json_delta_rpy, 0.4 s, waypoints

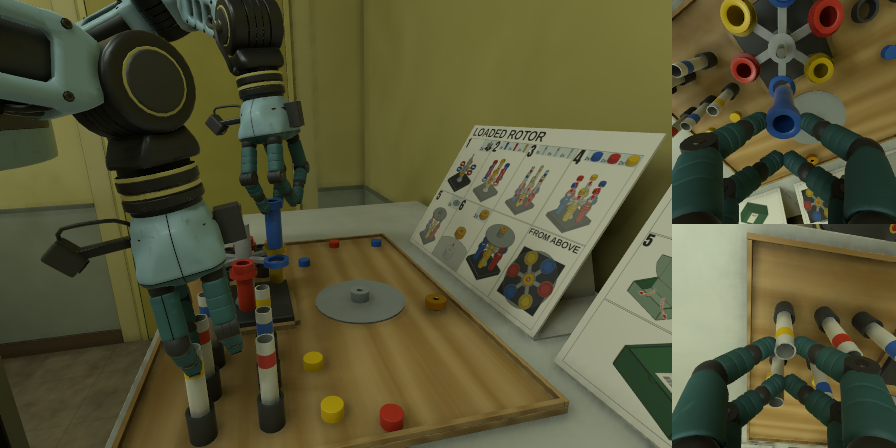R 395 -323 103, 14 2 -99, -14 99 0, 11, tips 19 -13 130, 19 15 131, -19 6 128, -19 -6 128. L 479 -119 189, 12 -6 -99, 50 87 0, 23, tips 18 19 131, 19 -20 131, -19 -7 127, -19 6 127. Base. Camera 449 -638 301, 19 94 -28, 98 -21 -3

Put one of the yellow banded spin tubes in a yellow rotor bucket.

{"right": {"position": {"x": 0.0, "y": 0.7, "z": 0.3}, "grip": 0.00, "thumb": {"thumb_x": 0.0, "thumb_y": 9.6, "thumb_z": -4.0}, "index": {"index_x": 0.0, "index_y": -16.9, "index_z": -7.0}, "middle": {"middle_x": 0.0, "middle_y": -6.8, "middle_z": -3.1}, "ring": {"ring_x": 0.0, "ring_y": 6.8, "ring_z": -3.1}}, "left": {"position": {"x": 0.6, "y": -2.7, "z": -6.5}, "rotation": {"roll": -0.3, "pitch": -0.5, "yaw": 0.3}, "grip": 0.07, "thumb": {"thumb_x": 0.0, "thumb_y": -12.1, "thumb_z": -3.7}, "index": {"index_x": 0.0, "index_y": 19.0, "index_z": -7.0}, "middle": {"middle_x": 0.0, "middle_y": 3.2, "middle_z": -1.3}, "ring": {"ring_x": 0.0, "ring_y": -3.2, "ring_z": -1.3}}}
